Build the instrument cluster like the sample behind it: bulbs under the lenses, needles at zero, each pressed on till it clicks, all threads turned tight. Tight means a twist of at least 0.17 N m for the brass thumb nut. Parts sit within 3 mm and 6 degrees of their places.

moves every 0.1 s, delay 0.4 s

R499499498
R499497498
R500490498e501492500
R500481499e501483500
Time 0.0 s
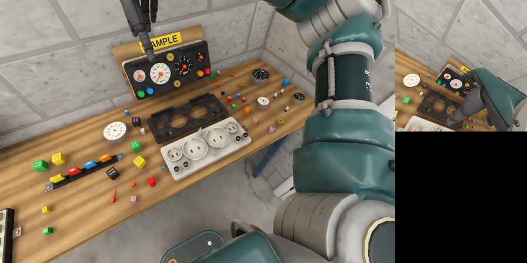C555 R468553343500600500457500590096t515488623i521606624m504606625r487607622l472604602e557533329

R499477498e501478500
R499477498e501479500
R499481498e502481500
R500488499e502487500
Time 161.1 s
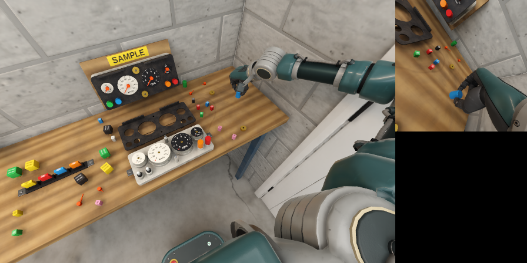C555 R535625382518597517434499575008t515529624i516561626m507545563r490542556l479541552e601554302

R459500460500496500500
R459499460499495500500
R459499460499495500500
R459500460500495500500
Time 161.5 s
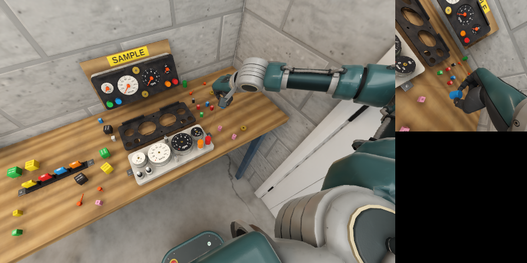C555 R515623363517597518428500570008t515529624i516561626m507545563r490542556l478541551e598554305

R459500461500495500500
R459500461500495500500
R459501460500495500500
R459502460500495500500
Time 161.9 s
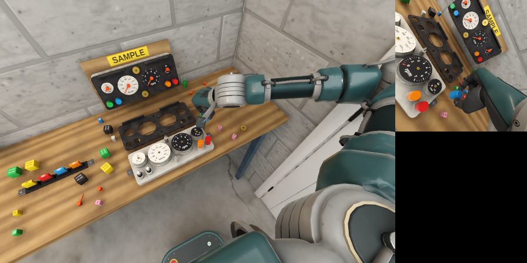C555 R500623348516597518424500565008t515529624i516561626m507545563r490542556l478541551e589555314

R459504460500495500500
R459504460500495500500
R459504460500496500500e430476522
R462504463500496500500e430473516
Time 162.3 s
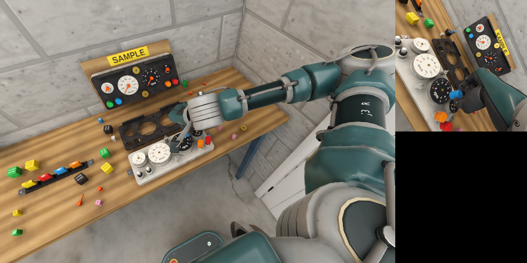C555 R482624331514597519419500559008t515529624i516561626m507545563r490542556l478541551e572559325

R466504468500496499500e445495507
R475506474499497500500e463510502
R486505485500498500500
R494504493
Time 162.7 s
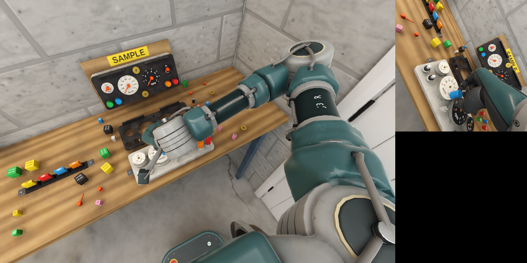C555 R464626314513597520415500553008t515529624i516561626m507545563r490542556l478541551e544554334

hold
R499500498
hold
hold
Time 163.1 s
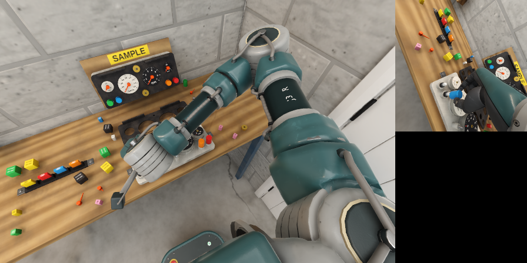C555 R456627305513597520413501550008t515529624i516561626m507545563r490542556l478541551e533556335

hold
hold
R500501500
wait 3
R499501499
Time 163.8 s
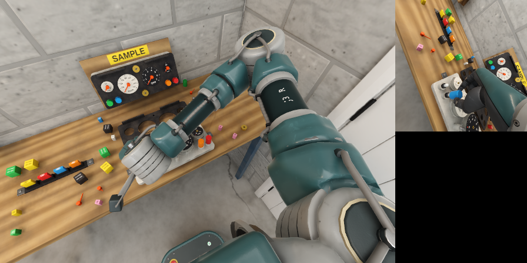C555 R455627304513597520413501550008t515529624i516561626m507545563r490542556l478541551e533557335

R498504500
R498508500t503512497r500501500l500501499
R499510500
R500510499
R500507499
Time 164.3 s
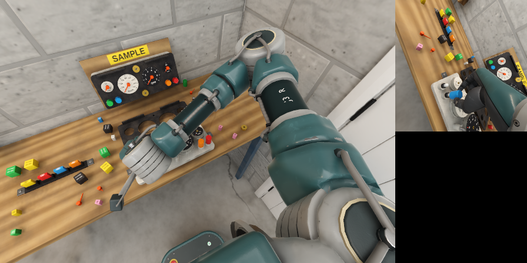C555 R455628305513597520413501550008t515529624i516561626m507545563r490542556l478541551e533557335

R499503498
R499501498
hold
hold
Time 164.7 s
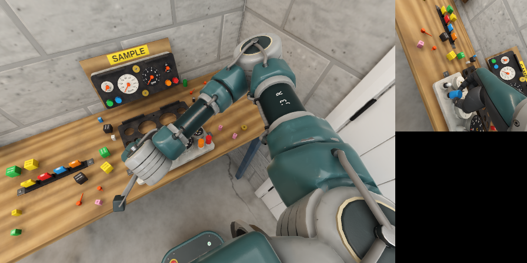C555 R455632305513597520413501550008t517529624i516561626m507545563r490543556l478542550e533560334

R500500499
hold
R500501499
R500502499t500512497
R500503499
R500504499
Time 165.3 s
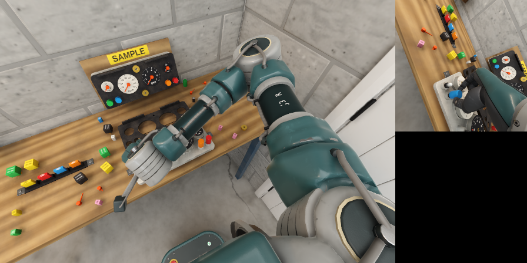C555 R455633305513597520413501550008t517529624i516561626m507545563r490543556l478542550e533561334

R500504499
hold
R500501499
hold
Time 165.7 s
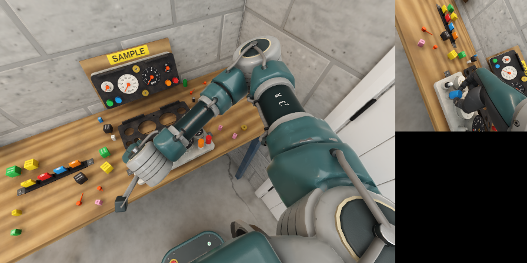C555 R455634305513597520413501550008t516530624i516561626m507545563r490543556l478542550e533561334

hold
Rt501509498i501492498
R499500499t500503499i500497499
Rt500499500i500501500
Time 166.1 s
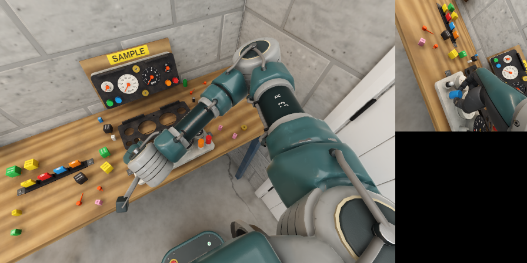C555 R455635305513597520413501550008t516530624i516561626m507545563r490543556l478542550e533562334

Rt500499500i500501500
Rt500498500i500502500
Rt500498500i500502500
Rt500495500i500507500m500500502r500499501l500499501
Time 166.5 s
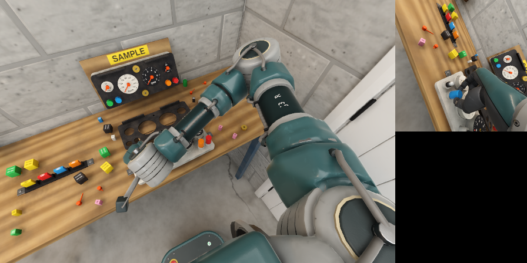C555 R455635305513597520413501550010t516528624i516562626m507545563r490543556l478542550e533562334

Rt500495500i500507500r500500503l501497503
Rt500497500m500498507r500499504l500499504
Ri499502500m500498508r500497505l501498504
Rm499499507r500498505l501499505
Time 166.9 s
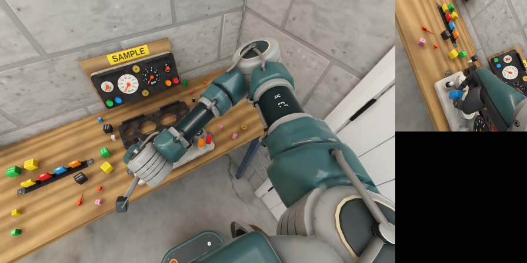C555 R455635305513597520414501550015t516525624i516566626m507545563r490543556l478542551e533562334

Rm499501504r500499505
Rm500500502l500501503
Rm500501502r500500502l500500502
hold
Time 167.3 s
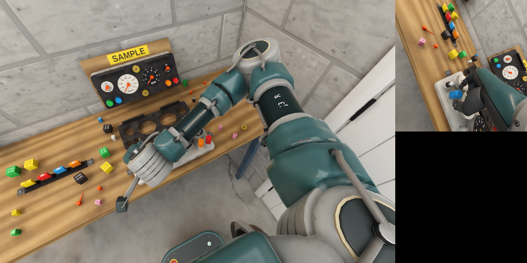C555 R455635305513597520413501550019t515522624i515571626m507543572r490540562l479539556e533562334

R500499498
R501494498499500501500
R502489498497500502500
R507487496492500506500e527493499
R512489493487500509500e542495497
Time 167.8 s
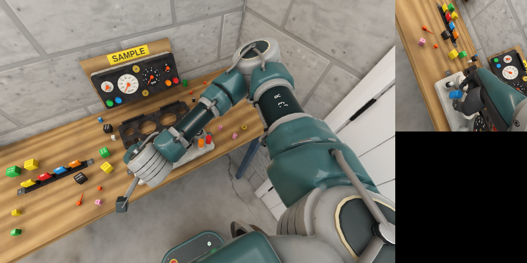C555 R455635305513597520413501550020t515522624i515571626m506544574r490540566l479539560e533562334

R514494493487500508500e542499495
R511498494491500506500e532501495
R504500495495500503500
R500500497498500501500
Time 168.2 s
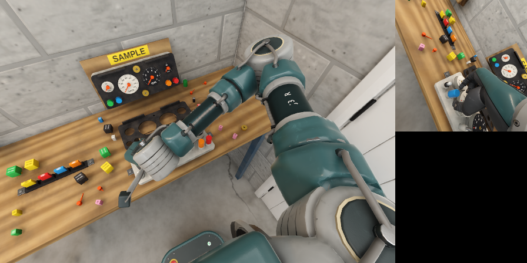C555 R458631304505599509413500550020t515522624i515571626m506544574r490540566l479539560e544560334

hold
hold
R500501499
R500502500
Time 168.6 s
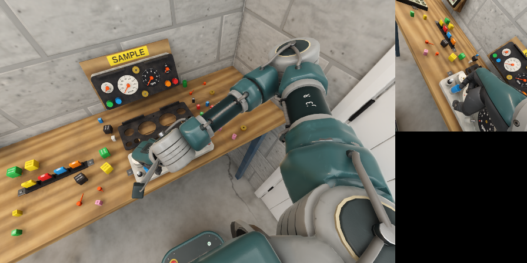C555 R460630302499600500413499550020t515522624i515571626m506544574r490540566l479539560e551561333

R499503500
R500503499
R501505498
R502507499
R503510499
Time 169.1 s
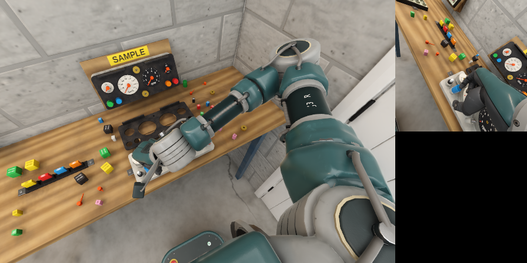C555 R461631302499600500413499550020t515522624i515571626m506544574r490540566l479539560e552561332

R504513499
R505515499
R505516500
R505517499
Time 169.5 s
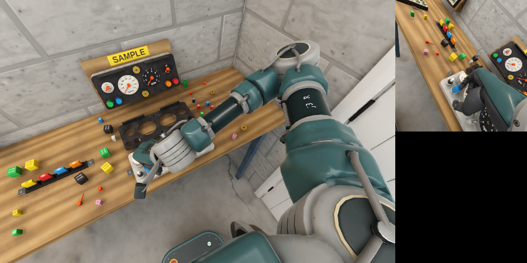C555 R461632303498600500413498550020t515522624i515571626m506544574r490540566l479539560e553563332

hold
hold
Ri500499500
R504516500
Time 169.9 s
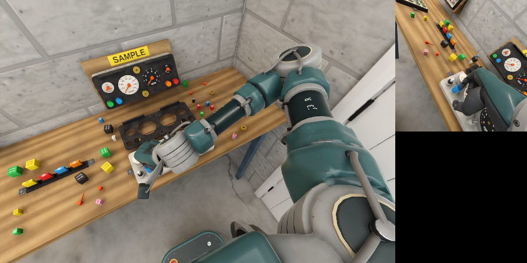C555 R461633303495600501413495549020t515522624i515571625m506544575r490540566l479539560e554564333

R503512500
R502508499i500500501
R501499499
R501491500498501497500
R507484505498504499500e510484499
